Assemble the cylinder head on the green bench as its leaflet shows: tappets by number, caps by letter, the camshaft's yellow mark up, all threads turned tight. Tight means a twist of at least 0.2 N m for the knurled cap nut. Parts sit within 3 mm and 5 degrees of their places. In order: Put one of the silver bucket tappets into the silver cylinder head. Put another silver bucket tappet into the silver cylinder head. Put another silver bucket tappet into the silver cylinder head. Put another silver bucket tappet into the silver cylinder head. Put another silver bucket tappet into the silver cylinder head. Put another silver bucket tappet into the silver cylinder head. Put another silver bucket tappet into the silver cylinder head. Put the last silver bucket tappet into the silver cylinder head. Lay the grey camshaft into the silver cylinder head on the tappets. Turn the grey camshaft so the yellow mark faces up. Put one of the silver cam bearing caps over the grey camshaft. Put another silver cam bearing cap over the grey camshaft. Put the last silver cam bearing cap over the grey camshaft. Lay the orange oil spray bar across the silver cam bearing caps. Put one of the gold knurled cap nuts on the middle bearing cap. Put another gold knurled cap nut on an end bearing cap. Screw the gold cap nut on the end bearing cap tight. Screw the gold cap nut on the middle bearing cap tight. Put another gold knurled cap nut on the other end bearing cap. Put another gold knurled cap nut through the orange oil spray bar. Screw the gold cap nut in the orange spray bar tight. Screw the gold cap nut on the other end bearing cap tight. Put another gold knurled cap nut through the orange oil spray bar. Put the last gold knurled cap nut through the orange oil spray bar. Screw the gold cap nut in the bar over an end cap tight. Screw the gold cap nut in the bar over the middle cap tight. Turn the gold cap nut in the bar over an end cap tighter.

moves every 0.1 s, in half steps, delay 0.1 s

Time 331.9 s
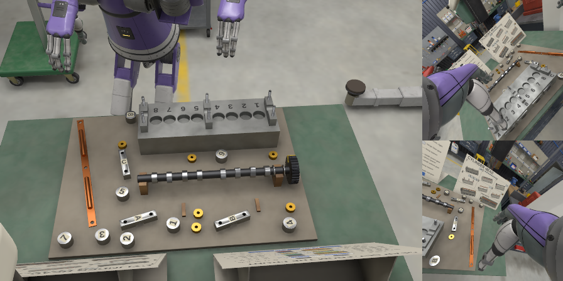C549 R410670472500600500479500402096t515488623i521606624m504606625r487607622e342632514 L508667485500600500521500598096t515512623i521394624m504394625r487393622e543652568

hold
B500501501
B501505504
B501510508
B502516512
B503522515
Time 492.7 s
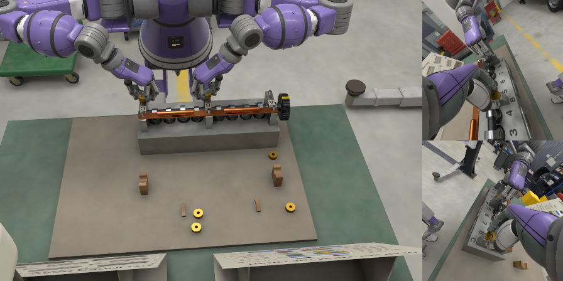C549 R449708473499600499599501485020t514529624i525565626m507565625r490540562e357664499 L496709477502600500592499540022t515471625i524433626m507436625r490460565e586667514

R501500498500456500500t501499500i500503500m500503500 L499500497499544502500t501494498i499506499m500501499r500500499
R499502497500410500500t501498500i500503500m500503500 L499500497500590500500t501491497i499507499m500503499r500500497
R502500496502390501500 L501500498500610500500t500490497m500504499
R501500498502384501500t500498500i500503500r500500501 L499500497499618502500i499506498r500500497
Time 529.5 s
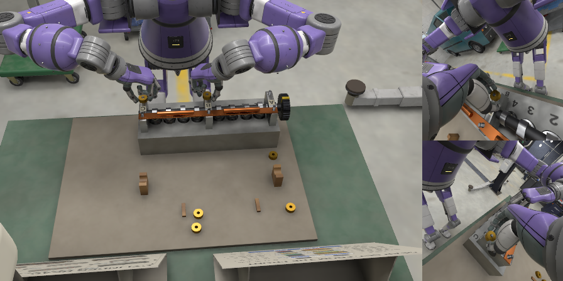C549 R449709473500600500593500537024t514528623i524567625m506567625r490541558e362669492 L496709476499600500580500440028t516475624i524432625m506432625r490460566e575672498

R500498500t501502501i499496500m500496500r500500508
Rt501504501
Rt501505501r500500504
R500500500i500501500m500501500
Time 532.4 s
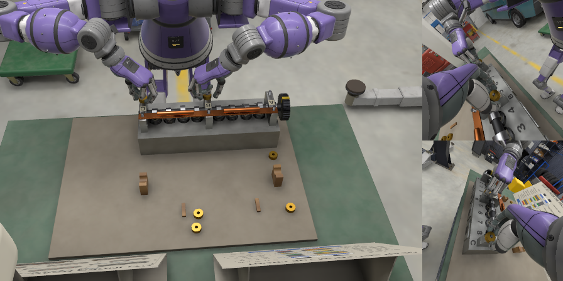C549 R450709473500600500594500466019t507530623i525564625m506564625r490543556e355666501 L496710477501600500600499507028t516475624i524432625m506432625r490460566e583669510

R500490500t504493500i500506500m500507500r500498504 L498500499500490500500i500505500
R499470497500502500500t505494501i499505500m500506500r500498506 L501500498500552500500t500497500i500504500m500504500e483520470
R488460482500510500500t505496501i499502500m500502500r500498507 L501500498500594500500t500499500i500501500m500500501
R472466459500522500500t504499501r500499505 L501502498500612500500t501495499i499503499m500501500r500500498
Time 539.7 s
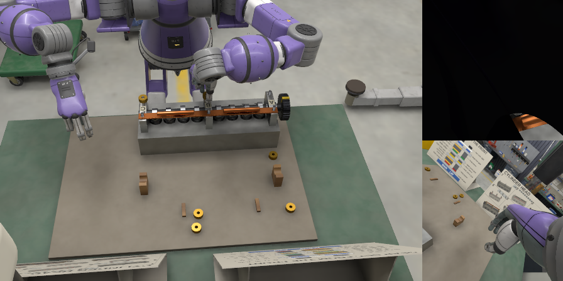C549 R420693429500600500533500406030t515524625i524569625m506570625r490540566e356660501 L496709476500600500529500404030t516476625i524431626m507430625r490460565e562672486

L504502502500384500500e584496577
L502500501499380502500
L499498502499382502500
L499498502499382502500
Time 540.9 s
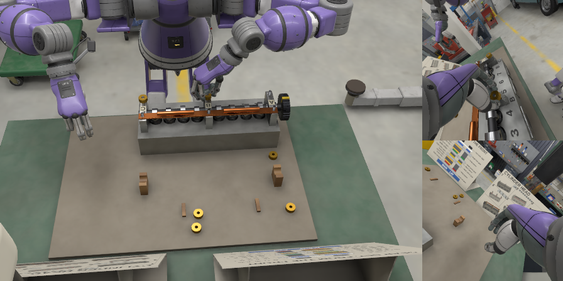C549 R420693429500600500533500406030t515524625i524569625m506570625r490540566e356661501 L496710476501600499599499517019t516470624i524435626m506438625r490460565e585668513

L498500499500616500500r500500497
L499500497500618500500t496494499i499508498m501501500
L500500500500620500500t497495499m501500500r500500497e421504421
L502500501500598500500t496496499r500499497e436490443
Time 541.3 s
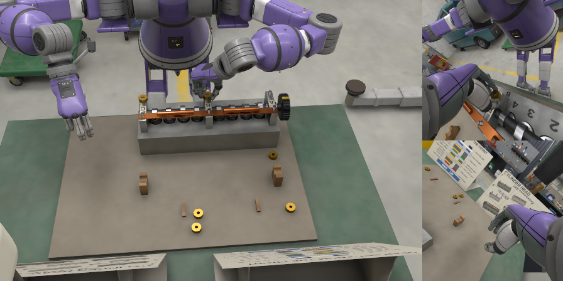C549 R420693429500600500533500406030t515524625i524569625m506570625r490540566e356661501 L496709476500600500579500439018t517469624i524434626m506438625r490460561e574673497

L503500499498570499500t499496499
L503502499499536497500t499494498r500499498
L503500499499514497500t499493498i498509497m500503499r500499498
Lt499492498m500504499
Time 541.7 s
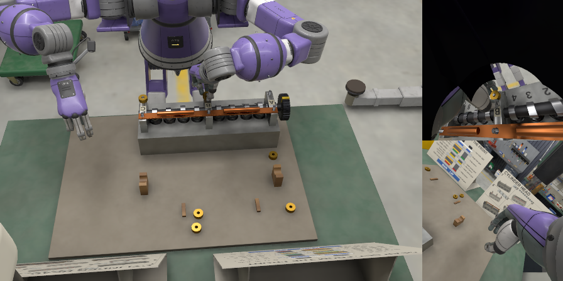C549 R420693429500600500533500406030t515524625i524569625m506570625r490540566e356660501 L496709476499600500538500408019t515469624i524435626m506437625r490459558e564672488

Lr500499499
Lm500503499r500499499
Lt500496499i500504499m500501499
Lt500500499i500499500m500499500r500501500
Lt500501500i500499500m500499500r500501501
Lt500502500i500499500m500498500
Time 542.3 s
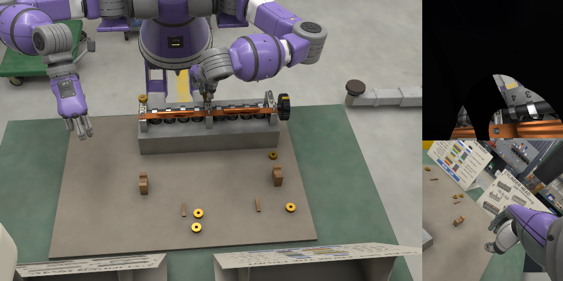C549 R420693429500600500533500406030t515524625i524569625m506570625r490540566e356660501 L496709476500600500537500407020t515470624i524434626m506436625r490458556e563672488

Lt500503500i500498500m500498500
Lt500503500i500498500m500497500
Li500498500
hold
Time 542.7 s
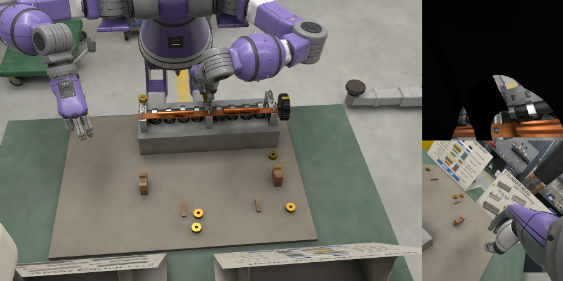C549 R420693429500600500533500406030t515524625i524569625m506570625r490540566e356660501 L496709476500600500537500407026t515473624i524431626m506433625r490458557e563672488

L500500500500486500500m500499500r500500502
L500500500500462500500t500501501r500501505
L500500500500444500500r500501505e542494534
L500498500499440502500t500501501i500501500r500501506
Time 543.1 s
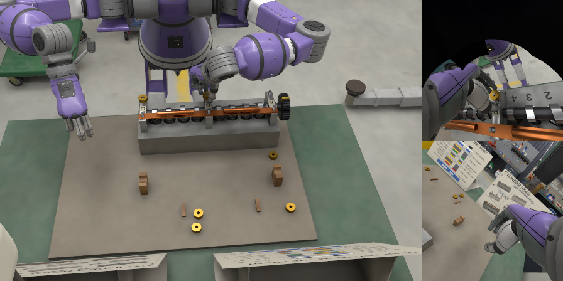C549 R420693429500600500533500406030t515524625i524569625m506570625r490540566e356660501 L496709476500600500553500415028t514474624i524430626m506431625r490459560e566672490

L500498500499454502500
Lr500500503
L500500500500494500500r500500502
Lt501498500i500502500m500501500
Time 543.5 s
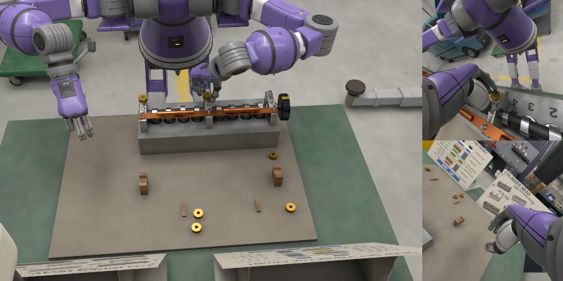C549 R420693429500600500533500406030t515524625i524569625m506570625r490540566e356660501 L496709476500600499573500431028t514475625i524431626m506431625r490460565e572671495

Lt501493500i500507500m500505500
hold
Lt500494500i500502500m500505500
L501500498t500499500i499501499m500505500
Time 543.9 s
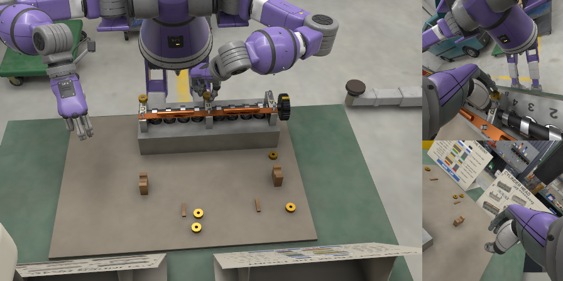C549 R420693429500600500533500406030t515524625i524569625m506570625r490540566e356660501 L496709476500600499573500432020t515470625i524434627m506436626r490460566e572671496

Lt500497499i499505499m500501500
Lt501484495i498513497m500506497r500500498
Lt502474490i498518495m500511494r500500497
Lt504467485i497521492m499515492
L500500500500510500500t504468486m499514493r500500497
L500500500500526500500r500500497
L500498500500538500500t505471488i496520493m500512495
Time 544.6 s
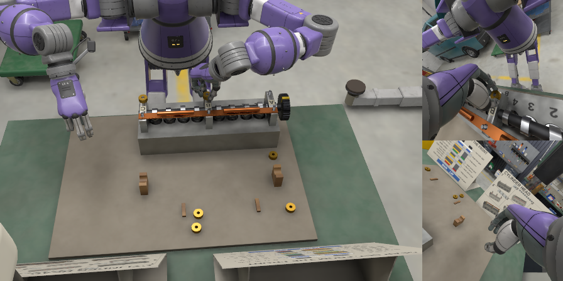C549 R420693429500600500533500406030t515524625i524569625m506570625r490540566e356660501 L496709476500600499572500430015t514467624i525435626m506438624r490460563e572671495

L500498500500540500500t505469486i496522492m500512494r500500497
L502500501500542500500t503470486i497522492m500511495
L504500502500542500500t501471487i497522492m500510495r500499497e469496475
L504500502501542498500t499472488i497522492m500508496
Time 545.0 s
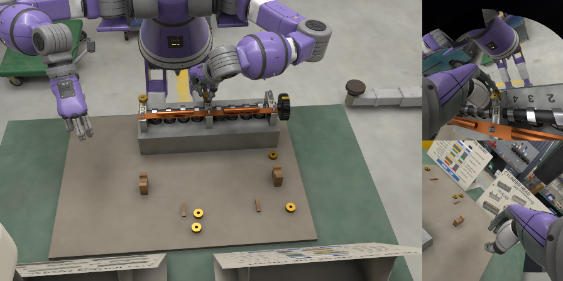C549 R420693429500600500533500406030t515524625i524569625m506570625r490540566e356660501 L495709476499600500550500414015t518467624i524434626m505440624r490460559e566672490

L504498502499540497500
L504498502498540499500t496474489m501506497r500499499
L505498502500542500500
L505498502501532498500t494475490i495522493m501505498r500499499e481492489
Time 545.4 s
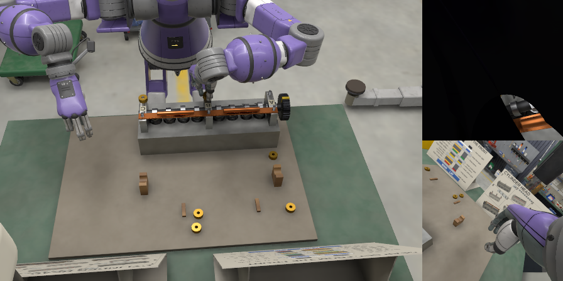C549 R419693429500600500533500406030t515524625i524569625m506570625r490540566e356661501 L495709476499600499524500403013t521466624i526434626m505442624r490458557e560672486

L506498501501516498500t493476490i495521493m501504498r500499499
Lt492476490
Lt496478491i496520493m501503498
Lt500481493i496519494m501502499
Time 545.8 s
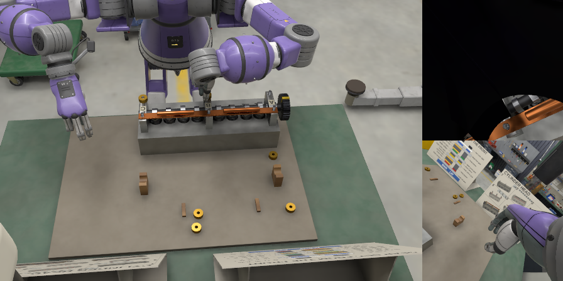C549 R419693429500600500533500406030t515524625i524569625m506570625r490540566e356660501 L495709476499600500511500401012t514465623i526433627m505443624r490457556e557671484

Lt500491497i498509498m501501499
Lt501500500i500500501m499500500
Lt500501500i500499500m500499500
Lt500502500i500499500m500498500
Lt500502500i500498499m501497500
Lt500503500i500497499m500496500
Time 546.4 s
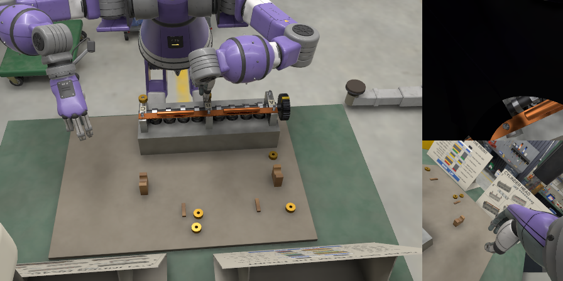C549 R420693429500600500533500406030t515524625i524569625m506570625r490540566e356660501 L495709476499600500510500401017t514468624i526430627m504440624r490457556e557671484

Lt501506500i499497499m501493500r500502504
Lt501506500i499500499m501492500r500503506
Li499502499m502493500r500503507
Lm502496501r500501506
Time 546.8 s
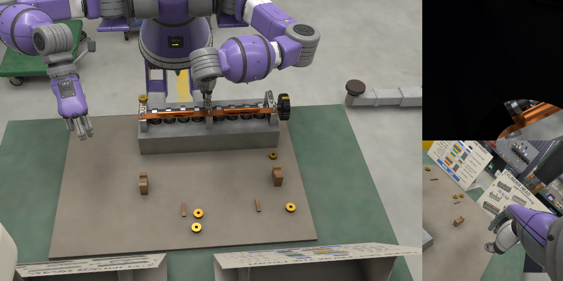C549 R420693429500600500533500406030t515524625i524569625m506570625r490540566e356660501 L496709476499600500510500401029t515474624i525429626m505431624r490460560e558671484

L500502500500472500500i499502500m501500501
L502502501498428499500m500502501
L504502502500394500500r500500501e579502558
L504500502500386500500
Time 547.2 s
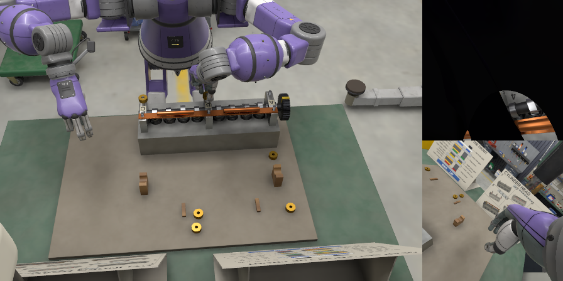C549 R420693429500600500533500406030t515524625i524569625m506570625r490540566e356660501 L496709476500600499541499409029t515475624i524431626m506430626r490460565e562672487

L502500501500382500500e581490578
L499498502499382502500
L501500503499382502500
L501500503499384502500t500501501i500502500m500501500
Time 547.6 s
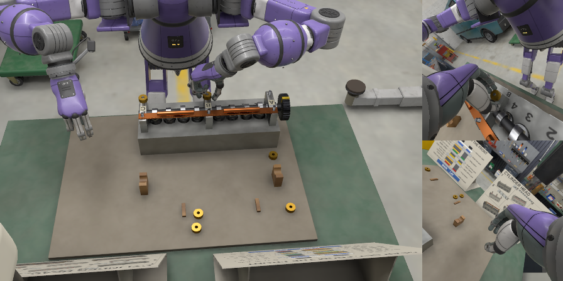C549 R420693429500600500533500406030t515524625i524569625m506570625r490540566e356660501 L496710476501600499595499469029t515475624i524431626m506431626r490460566e578670502

L499498502499388502500t500497501i500506500m500506500e539480564
L497498501498396504500
L497498501498424504500t500494500i500506500m500506500
L500500500499494502500t500498499i500502499m500501499
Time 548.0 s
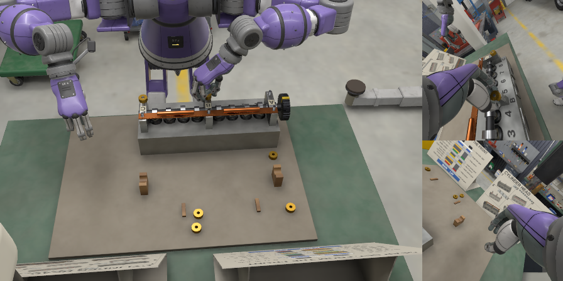C549 R420693429500600500533500406030t515524625i524569625m506570625r490540566e356660501 L496709477501600499590499543022t515473625i524436626m506436626r490460566e586667514

L503502499500560500500t501493498i499503499m500503498r500499499
L501502498500598500500t502490497i499506498m500504498r500500497
L499500497502610501500t501490497i499508498
L498500499502618501500r500500497
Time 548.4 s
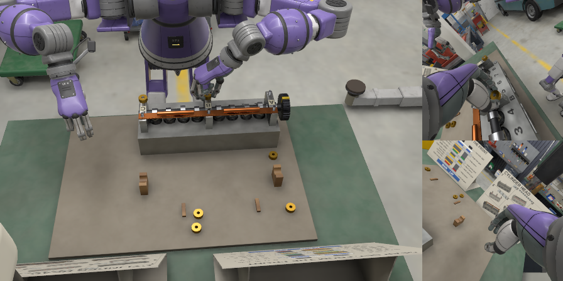C549 R420693429500600500533500406030t515524625i524569625m506570625r490540566e356660501 L496710476501600499600500503018t516469624i524435626m506439624r490460564e585669512

L499500502500618500500t498496499i499508498m500499500r500500497
L500500500500616500500m500500499
L502500501500616500500t498495499m500501500r500500497e421498423
L501500498498592499500t498495499
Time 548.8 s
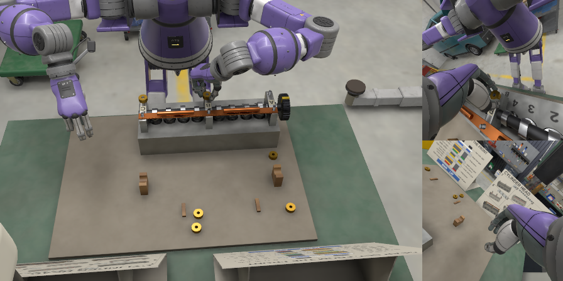C549 R420693429500600500533500406030t515524625i524569625m506570625r490540566e356660501 L496709476499600500570501429019t516470624i524435626m506437625r490460560e573673496

L501500498499564497500r500499497e456486465
L503500499499530497500t499494498i499509497m500502499
L504500500498512499500t499493498i499510497
Lt499492498m500503499r500499499
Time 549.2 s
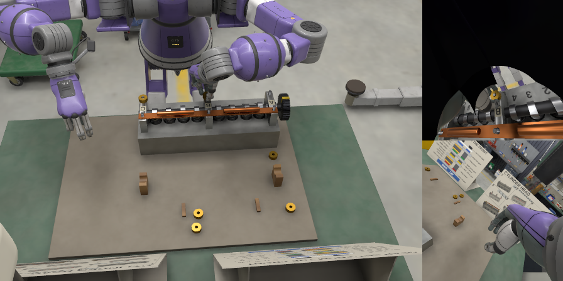C549 R420693429500600500533500406030t515524625i524569625m506570625r490540566e356660501 L495709476499600500537500407018t515470624i524435626m506438625r490459557e563671488

hold
Lt499493498i499507498
Lt500497499i499503499m500501499
Lt500501500i500499500m500499500r500501501
Lt500501500i500499500
Lt500502500i500499500m500498500
Lt500503500i500498500m500498500
Li500497500m500497500
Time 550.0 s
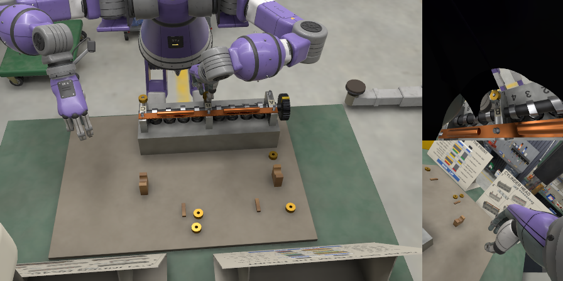C549 R420693429500600500533500406030t515524625i524569625m506570625r490540566e356660501 L496709476499600500536500407022t515471624i524433626m506436625r490459557e563671488

hold
L501500498500498500500i500499500
L500500500500480500500t500501500m500498500r500500502
L500500500500456500500r500501505
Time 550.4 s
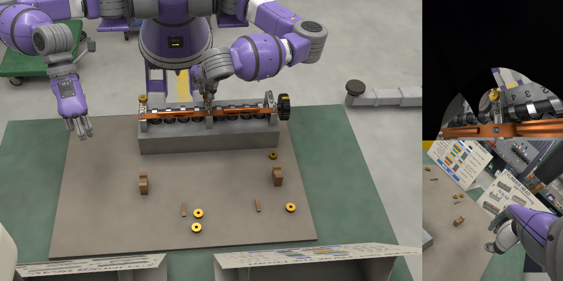C549 R420693429500600500533500406030t515524625i524569625m506570625r490540566e356660501 L496709476499600500538500407027t515473624i524430626m506433625r490459557e564671488

L500500500500442500500r500501506
L502498501500440500500t500501501r500500505
L500498500500458500500m501500500r500500504
hold
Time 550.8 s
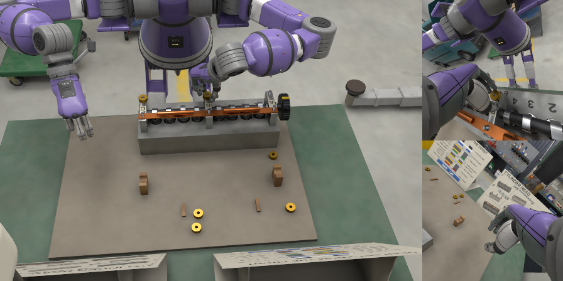C549 R420693429500600500533500406030t515524625i524569625m506570625r490540566e356660501 L496709476500600499571499429029t515475624i524430626m506431625r490460564e571672494

hold
Lt500497500i500504500m500502500
Lt500494500i500507500m500505500
Lt500494500i500507500m500505500
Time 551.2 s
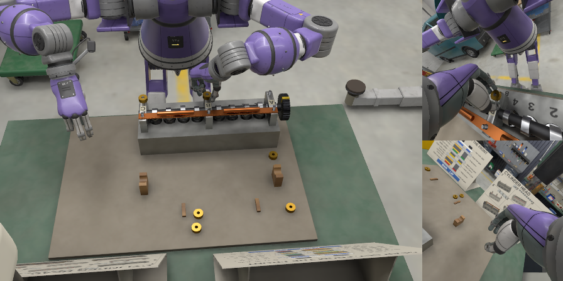C549 R420693429500600500533500406030t515524625i524569625m506570625r490540566e356660501 L496709476500600499573500431026t515473625i524432626m507432625r490460566e572672495

Lt500494500i499502499m500505500
Lt500499500m500505500
Lt501495498i499507498m500502499
Lt502482494i498514497m499507496r500499498
Lt503472489i498519495m499512494r500500497
Lt504468486i497520493m499514493r500500497
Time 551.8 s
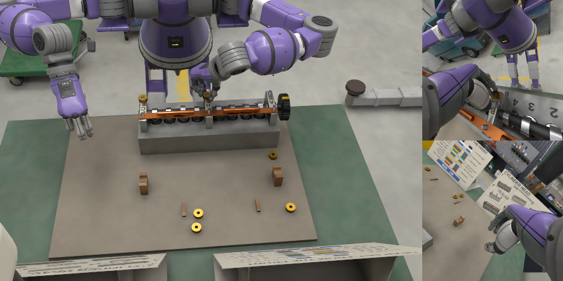C549 R420693429500600500533500406030t515524625i524569625m506570625r490540566e356660501 L496709476500600499573500431018t515469624i524435626m506437625r490460565e572672495

L503500499500512500500t504477491i497516495m500509496r500500497e495492496
L502500501500528500500r500500497
L500500500500538500500t504475490i497518494m500510496r500500497
L502500501500542500500t504472488i497520493m500512495r500500497
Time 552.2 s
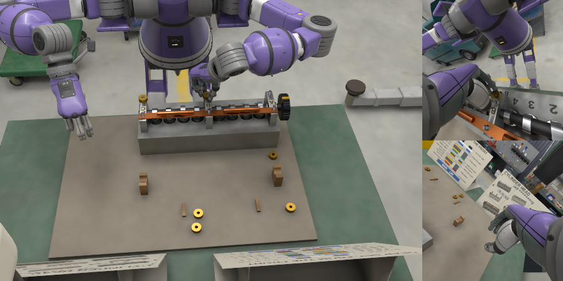C549 R420693429500600500533500406030t515524625i524569625m506570625r490540566e356660501 L496709476500600499567500425016t515467624i524435626m506438624r490460561e570671494

L502500501500542500500t503468486i497522492m499512494r500499497
L504500502501542498500t502469486
L504500500501542498500t500469486m500510495r500499498
L504500502500542500500t499470487m501509496r500499499e473492481
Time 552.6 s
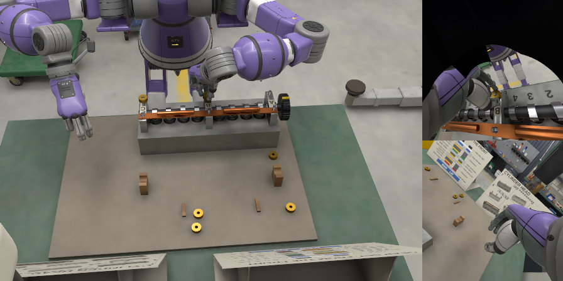C549 R420693429500600500533500406030t515524625i524569625m506570625r490540566e356660501 L495709476499600500543500410014t518467624i526435626m505441624r490459558e564672489

L504500502498542499500t498472488m501508496r500499499
L505500502499540497500t496473488m501507497r500499499
L506498501501530498500t494474489i495520493m501505497
Lt492475490i495519494m501503498
